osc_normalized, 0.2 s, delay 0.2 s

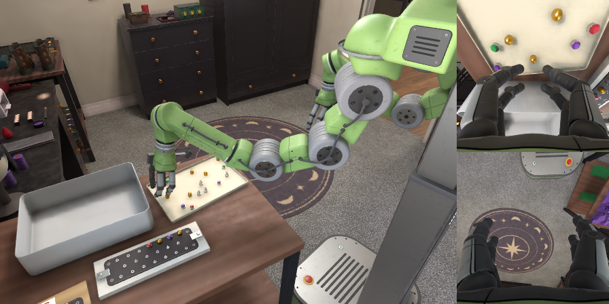R 362 -141 61, 0 0 -100, 0 100 0, 126, tips 18 -74 147, 18 74 147, -18 74 147, -18 -74 147. L 483 563 53, 6 25 -97, -97 23 0, 30, tips 18 23 147, 18 -22 147, -18 -22 146, -18 23 147. Base. Camera -209 836 705, 63 -51 -59, -65 -76 -4

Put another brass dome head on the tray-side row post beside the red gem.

[0.000, 0.000, 0.000, 0.000, 0.000, 0.000, -1.00, 0.000, 0.000, 0.000, 0.000, 0.000, 0.000, 0.000, 0.000, 0.000, 0.000, 0.000, 0.000, 0.000, 0.001, -0.062, 0.000, 0.000, 0.000, 0.71, 0.000, 0.020, -0.003, 0.000, -0.012, -0.003, 0.000, -0.017, -0.003, 0.000, 0.013, -0.002, 0.000, 0.000, 0.000]
